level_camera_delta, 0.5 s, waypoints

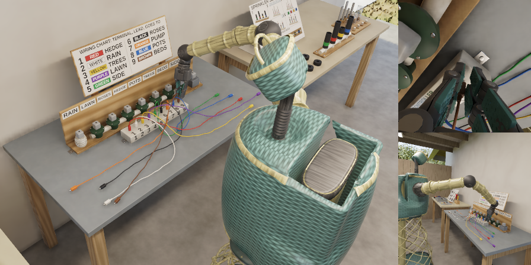R -40 1280 1794, -10 95 -30, 95 0 -32, 12. Base. Camera 1355, 3 65 76, 100 -5 0

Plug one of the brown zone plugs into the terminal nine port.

R499516500500500500488 B500500500
